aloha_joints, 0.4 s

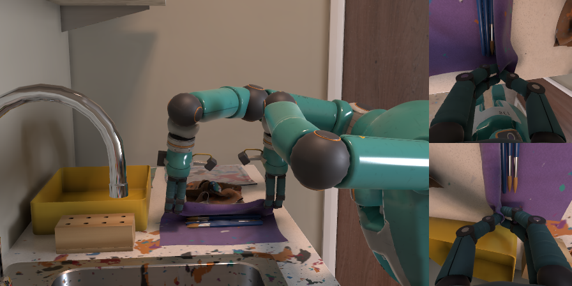R joints 129 24 -84 54 92 -99 -33, 607 -2 50, 12 -24 -96, 3 97 -24, 0, tips 0 -6 144, 12 8 146, -12 6 145. L joints 113 53 -62 122 -79 82 4, 380 -3 51, 1 -28 -96, -4 -96 28, 0, tips 0 5 143, 12 -7 145, -12 -7 145. Torso joints 391. Base. Camera 637 1159 412, -11 -98 -18, -99 11 -1
[1.981, 0.919, -1.079, 2.129, -1.383, 1.435, 0.070, 0.00, 0.000, 0.005, 0.143, 0.012, -0.007, 0.145, -0.012, -0.007, 0.145, 2.249, 0.417, -1.469, 0.943, 1.612, -1.733, -0.577, 0.00, 0.000, -0.006, 0.144, 0.012, 0.008, 0.146, -0.012, 0.006, 0.145, 0.391, 0.000, 0.000, 0.000]

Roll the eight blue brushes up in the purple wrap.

[1.889, 1.023, -1.029, 2.200, -1.391, 1.351, 0.018, 0.00, 0.000, -0.002, 0.139, 0.012, 0.000, 0.142, -0.012, -0.001, 0.142, 2.257, 0.332, -1.496, 0.864, 1.578, -1.745, -0.589, 0.00, 0.000, 0.003, 0.140, 0.012, 0.001, 0.143, -0.012, 0.001, 0.142, 0.391, 0.000, 0.000, 0.000]
